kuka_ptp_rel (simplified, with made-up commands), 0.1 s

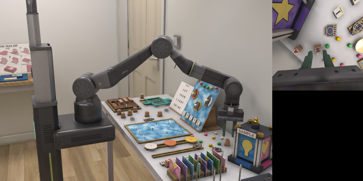R joints 31 68 42 0 71 -87, 632 -415 60, -1 1 -100, -83 55 1, 30. Torso joints 463. Base. Camera -217 -1478 653, 33 90 -28, 94 -35 -1

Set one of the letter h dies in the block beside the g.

PTP_REL {A1 -0.01, A2 0.07, A3 -0.07, A4 0.00, A5 0.00, A6 0.01}
